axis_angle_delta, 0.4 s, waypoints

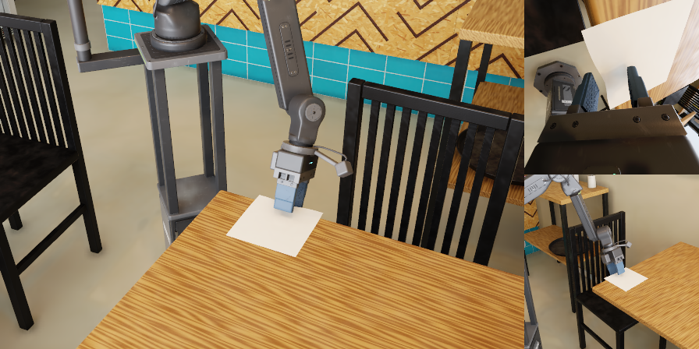R 488 95 752, 30 -30 -91, 65 -63 42, 45. Camera 1362 -265 1469, -78 27 -57, 33 94 0

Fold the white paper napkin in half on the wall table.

position: 3.1 -3.1 2.0; rotation: 0.73 0.69 -0.01 5.2
